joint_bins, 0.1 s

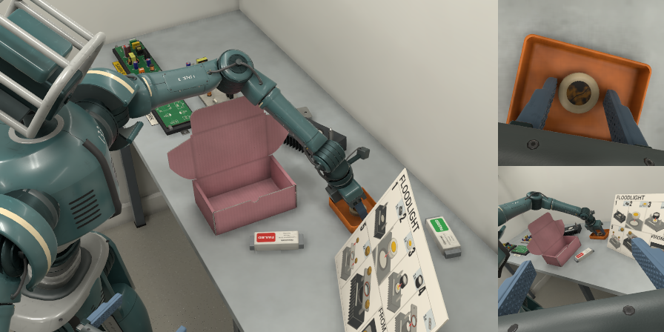R joints 6 46 34 114 -50 90 -36, 348 -296 393, 23 97 -12, 96 -25 -12, 110. L joints 86 48 -125 69 -104 43 74, 569 442 19, 31 23 -92, 63 -78 2, 54. Torso joints 489. Base. Camera 756 -964 1267, -25 75 -61, 96 26 -7

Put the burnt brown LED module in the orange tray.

128 128 128 128 128 128 128 255 128 128 128 128 128 128 128 126 128 128 128 128
